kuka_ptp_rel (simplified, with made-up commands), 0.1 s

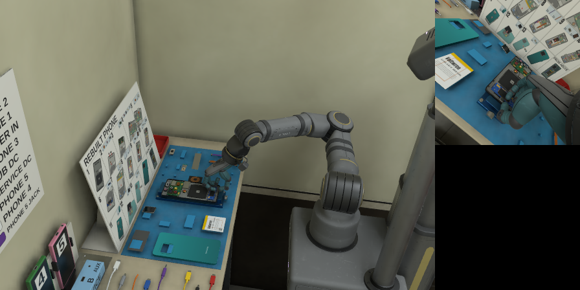R joints 95 83 106 131 93 -71 -138, 408 -61 30, -15 12 -98, 99 1 -15, 2, tips 15 28 89, 16 49 90, 5 37 62. Torso joints 416. Base. Camera 265 979 928, 12 -81 -57, -99 -16 3

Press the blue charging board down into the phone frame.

PTP_REL {A1 0.09, A2 0.04, A3 -0.19, A4 0.29, A5 -0.21, A6 0.14, A7 0.20}
GRIP(5.4)
